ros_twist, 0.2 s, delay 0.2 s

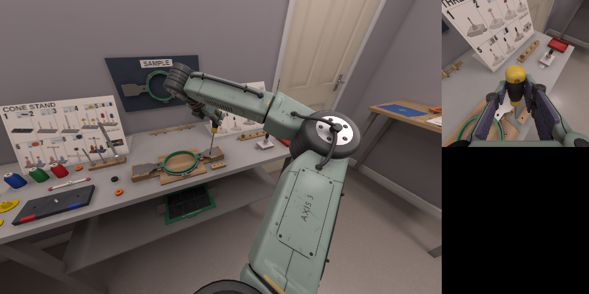R 809 95 214, 64 -28 -71, -41 -91 -1, 32. Base. Camera 243 10 482, 80 9 -59, 11 -99 0

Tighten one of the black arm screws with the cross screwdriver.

twist: {linear: {x: -0.027, y: 0.105, z: 0.000}, angular: {x: -0.04, y: -0.63, z: 1.11}}
gripper: {position: 0.000}
cmd_vel: {linear: {x: 0.000, y: 0.000}, angular: {z: 0.00}}
